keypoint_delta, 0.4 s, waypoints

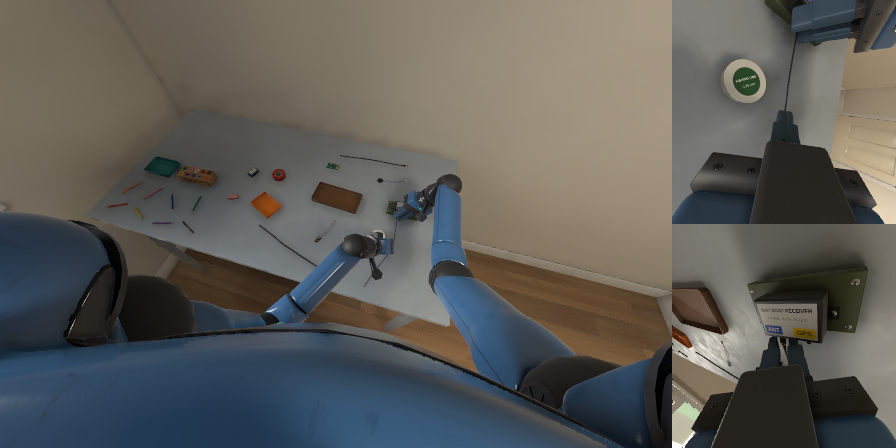R 245 753 478, -49 87 5, 84 48 -25, 15. L 192 746 344, 62 71 33, 78 -57 -24, 0. Base. Camera 1590, 0 86 51, 100 0 0

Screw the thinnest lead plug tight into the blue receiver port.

R413488526658548452665499450 L499499499504498499497503501 B500500500
